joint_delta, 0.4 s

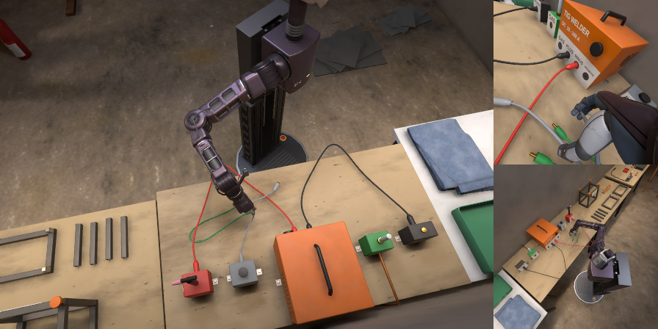R joints -47 65 44 97 85 -65 -3, 309 -485 967, -22 23 -95, 97 -9 -25, 49, tips 13 9 105, 20 69 106, 5 71 106, -9 33 56, -18 33 50. Torso joints 762. Base. Camera 621 -721 2123, -34 27 -90, 67 74 -3

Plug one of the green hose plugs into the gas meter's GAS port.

R501500500499501500499499t500501500i500503500m501495500r500500500l501500499 B500500500
